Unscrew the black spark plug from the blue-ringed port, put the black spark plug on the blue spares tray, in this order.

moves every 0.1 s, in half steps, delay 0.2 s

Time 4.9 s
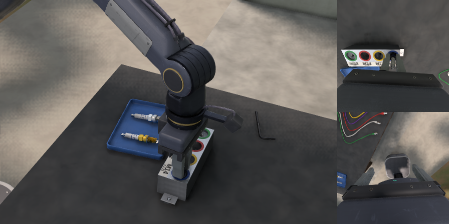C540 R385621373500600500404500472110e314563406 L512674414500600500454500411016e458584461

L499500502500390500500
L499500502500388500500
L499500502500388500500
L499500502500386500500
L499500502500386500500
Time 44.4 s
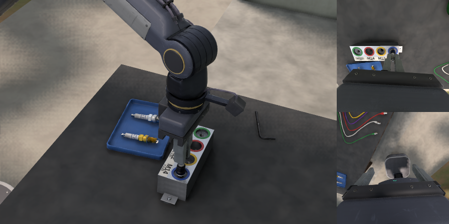C540 R385621373500600500404500472110e314563406 L512665414500600500454500411009e456581462

L498496503500386500500
L498496503500388500500
L498494503500384500500
L498494503500386500500
L498494503500386500500
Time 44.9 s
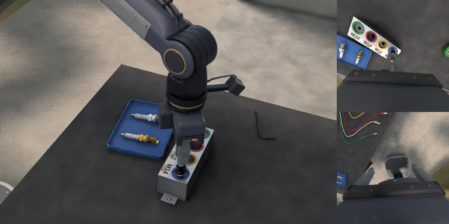C540 R385621373500600500404500472110e314563406 L512665414500600500536500407009e454579459

L499494502500386500500
L499494502500386500500
L499494502500386500500
L499494502500386500500
L499494502500386500500
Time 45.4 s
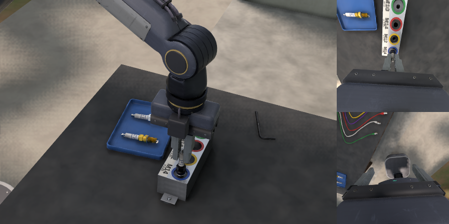C540 R385621373500600500404500472110e314563406 L512665414500600500599500485009e451578454

L499494502500388500500
L499494502500388500500
L499494502500386500500
L501494503500388500500
L501494503500388500500
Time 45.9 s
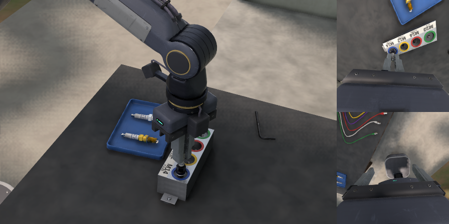C540 R385621373500600500404500472110e314563406 L512665414500600500562500579009e449578449

L501494503500388500500
L501494503501388498500
L501494503501386498500
L501494503500386500500
L500494504500388500500
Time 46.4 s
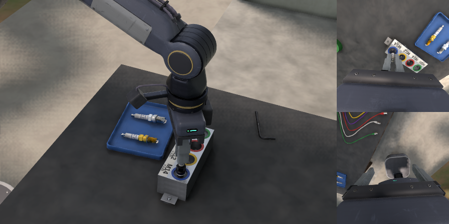C540 R385621373500600500404500472110e314563406 L512665414500600500463500593009e446578444

L500494504501386498500
L500494504501388498500
L500494504501388498500
L500494504501388498500
L500494504500386500500
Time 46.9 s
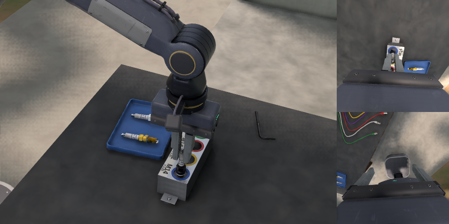C540 R385621373500600500404500472110e314563406 L512665414500600499401500515009e443579438

L500494504500386500500
L500494504502386501500
L500494504502394501500
L500494504501434498500
L498494503501476498500
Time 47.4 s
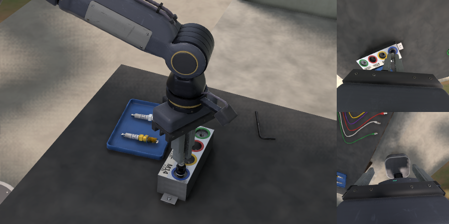C540 R385621373500600500404500472110e314563406 L512665414499600499437499422009e441581432

hold
hold
L500496504500500500510
L500500504500508500509
L500500504500548500500
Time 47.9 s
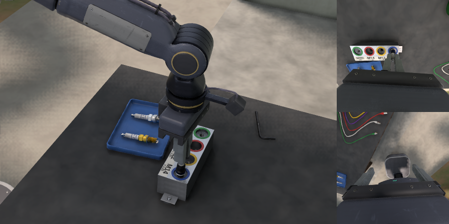C540 R385621373500600500404500472110e314563406 L512665414500600500454500411009e440581431

L498500503501590498500
L498500503501612498500
L497500501500614500500
L497500501500612500500
L497500501500614500500
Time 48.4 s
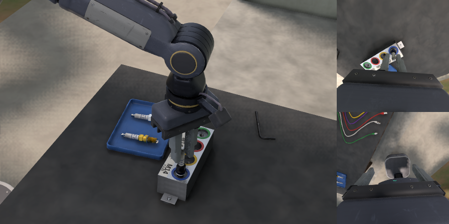C540 R385621373500600500404500472110e314563406 L513665415500600500406500466018e442579436

L497502501500612500500
L499500502500614500500
L499500502500614500500
L497500501500612500500
L497500501500612500500
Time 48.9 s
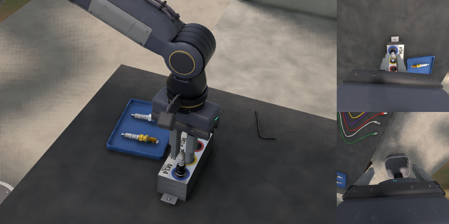C540 R385621373500600500404500472110e314563406 L513665415500600500424500565018e445578442

L497500501500612500500
L497500501500614500500
L497500501500614500500
L496500502500612500500
L498500503500612500500
